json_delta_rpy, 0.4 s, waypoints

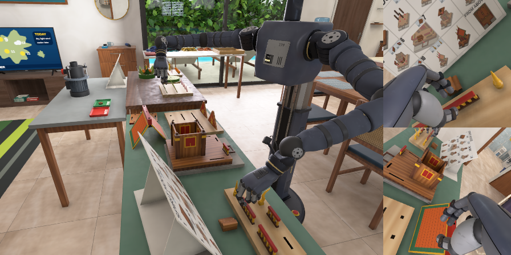R 500 -420 302, 0 0 -100, 45 89 1, 23, tips 15 28 124, 24 65 125, 6 65 125, -10 40 66, -22 39 59. L 567 349 88, 1 -1 -100, -96 29 -1, 25, tips 15 -27 125, 24 -67 125, 6 -67 126, -10 -40 66, -21 -39 60. Base. Camera 1028 725 632, -47 -76 -44, -85 52 1

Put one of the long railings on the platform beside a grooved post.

{"right": {"position": {"x": 0.0, "y": 0.1, "z": 0.1}, "grip": 0.23, "thumb": {"thumb_x": 0.3, "thumb_y": -0.7, "thumb_z": 0.1}, "index": {"index_x": -0.3, "index_y": -0.5, "index_z": -0.3}, "middle": {"middle_x": 0.0, "middle_y": 0.1, "middle_z": 0.0}, "ring": {"ring_x": 0.1, "ring_y": -0.1, "ring_z": -0.4}, "little": {"little_x": 0.2, "little_y": 0.0, "little_z": 0.1}}, "left": {"position": {"x": 0.4, "y": 0.2, "z": -26.1}, "thumb": {"thumb_x": -0.1, "thumb_y": -0.1, "thumb_z": 0.0}, "index": {"index_x": 0.0, "index_y": -0.1, "index_z": 0.0}, "middle": {"middle_x": 0.6, "middle_y": -0.6, "middle_z": 0.0}, "ring": {"ring_x": 0.0, "ring_y": 0.1, "ring_z": -0.1}, "little": {"little_x": 0.2, "little_y": 0.0, "little_z": 0.1}}, "base": {"forward": -0.1, "left": -0.1, "turn_left": 0.0}}
